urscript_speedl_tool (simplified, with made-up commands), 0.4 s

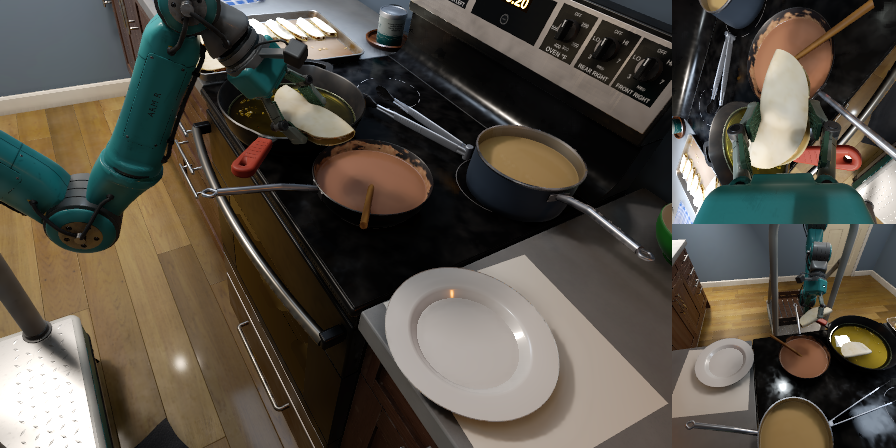R -12 369 611, 64 75 14, -35 45 -82, 60. Camera 1436, 6 70 72, 100 -9 0

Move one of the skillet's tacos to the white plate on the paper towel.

speedl(in_tool([0.199, 0.135, 0.045, -0.14, 0.01, 0.31]), a=5)
rq_move(104)
